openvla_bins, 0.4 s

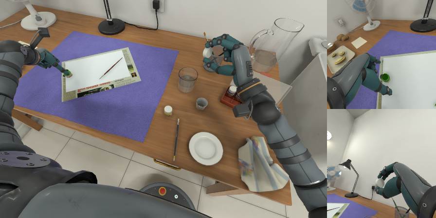R 135 -165 435, -64 -45 62, 14 -87 -48, 26, tips 15 26 125, 24 66 125, 6 68 125, -10 43 56, -22 41 51. L -460 -192 664, 26 30 92, 66 64 -40, 63, tips 15 6 125, 15 -100 126, 7 -43 74, -10 -40 66, -22 -39 60. Camera 1282, 0 -53 -85

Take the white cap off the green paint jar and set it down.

134 134 149 80 174 129 30 128 128 128 128 128 128 128 128 128 128 128 128 128 128 128 128 128 128 128 128 128 166 128 128 128 128 128 128 128 128 128 128 128 128 128 128 128
